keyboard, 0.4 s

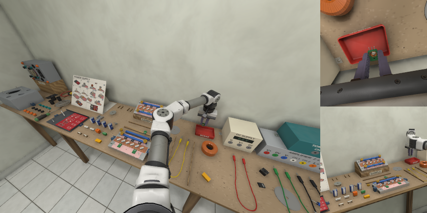R 311 548 545, 0 100 1, -93 0 38, 19. Base. Camera 636, 0 59 81, 100 0 0

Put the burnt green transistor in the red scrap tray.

> a2 f50 w1 x19
